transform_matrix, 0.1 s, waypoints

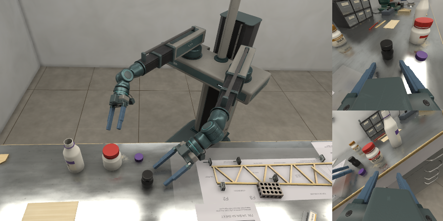R 799 -20 37, 73 50 -47, 25 -83 -50, 52. L 825 274 25, 81 -28 -52, -33 -94 -1, 68. Camera 1209 564 772, -59 -45 -67, -65 75 6
right matrix: 0.638 0.249 0.729 0.799 -0.248 -0.829 0.501 -0.020 0.729 -0.500 -0.467 0.037; gripper: 0.052
left matrix: 0.486 -0.328 0.810 0.825 -0.176 -0.945 -0.277 0.274 0.856 -0.008 -0.517 0.025; gripper: 0.068

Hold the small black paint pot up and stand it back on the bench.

right matrix: 0.680 0.070 0.730 0.799 -0.463 -0.731 0.502 -0.020 0.569 -0.679 -0.464 0.037
left matrix: 0.475 -0.327 0.817 0.842 -0.172 -0.945 -0.278 0.267 0.863 -0.009 -0.505 0.023
